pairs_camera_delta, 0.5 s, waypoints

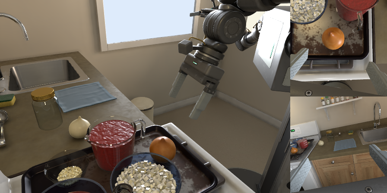R 321 -482 1200, -83 32 -46, -56 -40 73, 110. L 101 17 535, -39 87 31, -30 -44 85, 110. Camera 454, 0 -89 -46

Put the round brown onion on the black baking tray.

R: position x=+0 y=+0 z=+0 | L: position x=+0 y=+0 z=+2
